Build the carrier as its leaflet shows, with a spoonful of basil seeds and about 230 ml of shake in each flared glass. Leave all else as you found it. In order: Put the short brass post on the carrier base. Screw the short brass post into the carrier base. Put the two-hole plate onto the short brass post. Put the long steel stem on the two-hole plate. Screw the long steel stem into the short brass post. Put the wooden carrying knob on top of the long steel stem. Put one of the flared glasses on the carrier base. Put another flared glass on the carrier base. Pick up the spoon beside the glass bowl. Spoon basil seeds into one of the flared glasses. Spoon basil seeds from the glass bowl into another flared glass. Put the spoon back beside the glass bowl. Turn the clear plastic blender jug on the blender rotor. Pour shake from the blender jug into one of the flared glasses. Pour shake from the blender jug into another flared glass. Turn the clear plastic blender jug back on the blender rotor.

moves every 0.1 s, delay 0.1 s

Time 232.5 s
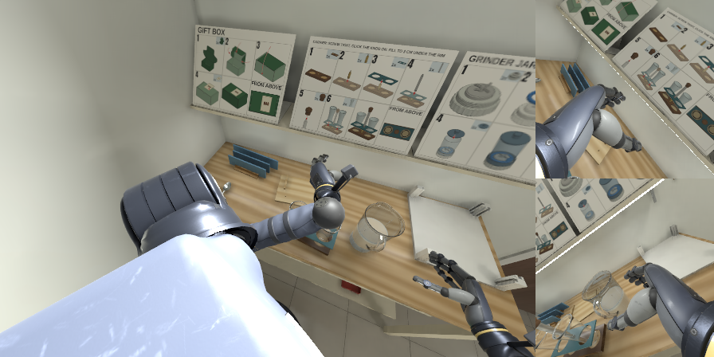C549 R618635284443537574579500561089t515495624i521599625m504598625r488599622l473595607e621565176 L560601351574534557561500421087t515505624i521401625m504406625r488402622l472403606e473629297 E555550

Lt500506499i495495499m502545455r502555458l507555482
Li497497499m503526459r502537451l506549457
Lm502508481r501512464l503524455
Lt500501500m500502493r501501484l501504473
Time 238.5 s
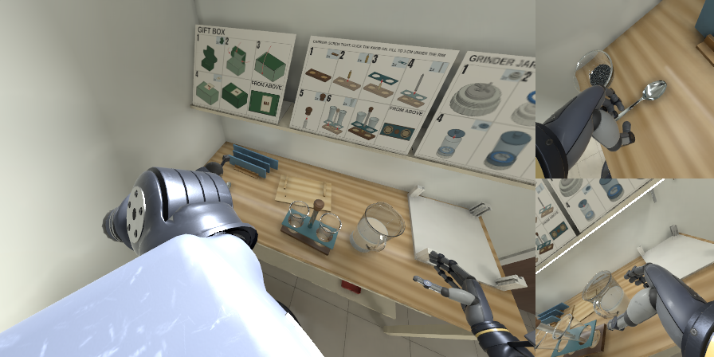C549 R618634284443537574579500561089t515495624i521599625m504598625r488599622l473595607e621565176 L445678374531595493589469466012t517473607i517434608m506456574r490460566l479461560e416601301 E555550

L494500496498496505500
L497500498499498503500
hold
hold
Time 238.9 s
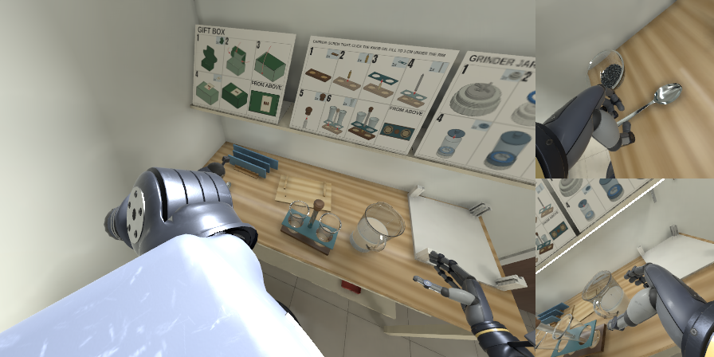C549 R618634284443537574579500561089t515495624i521599625m504598625r488599622l473595607e621565176 L443678373524597492592474471012t517473607i517434608m506456574r490460566l479461560e416601302 E555550

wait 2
L499504500
L499509500
L499515500500501500500
L500519500
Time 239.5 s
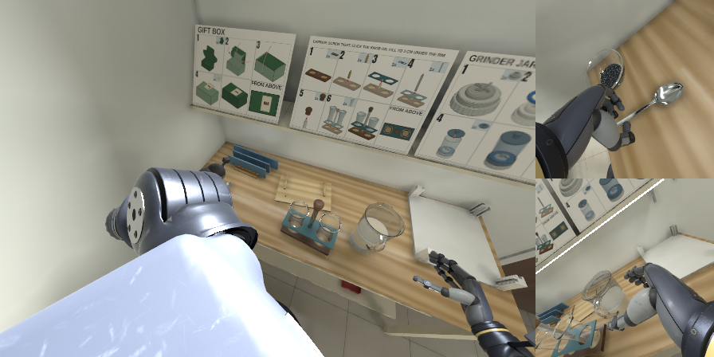C549 R618634284443537574579500561089t515495624i521599625m504598625r488599622l473595607e621565176 L443681373524597492592474471012t517473607i517434608m506456574r490460566l479461560e418602302 E555550

L499519499500501500500
L499516500
L499514500
L500512500e504502502
